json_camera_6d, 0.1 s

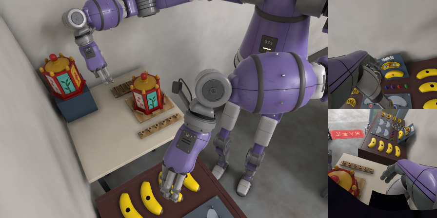R -224 -144 929, 18 40 90, 31 84 -44, 72, tips 15 3 124, 24 90 125, 6 90 125, -10 40 66. L 36 148 557, 8 66 75, 57 -64 51, 96, tips 15 12 123, 21 -106 124, 4 -106 125, -13 -107 122. Base. Camera 1632, -8 -66 -75
{"right": {"position": [-0.224, -0.144, 0.929], "rotation": [0.934, -0.358, -0.024, 0.311, 0.843, -0.439], "gripper": 0.072, "thumb": [0.015, 0.003, 0.124], "index": [0.024, 0.090, 0.125], "middle": [0.006, 0.090, 0.125], "ring": [-0.010, 0.040, 0.066]}, "left": {"position": [0.036, 0.148, 0.557], "rotation": [-0.815, -0.386, 0.432, 0.574, -0.643, 0.507], "gripper": 0.096, "thumb": [0.015, 0.012, 0.123], "index": [0.021, -0.106, 0.124], "middle": [0.004, -0.106, 0.125], "ring": [-0.013, -0.107, 0.122]}, "base": [0.000, 0.000, 0.000]}

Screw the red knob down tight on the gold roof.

{"done": true}
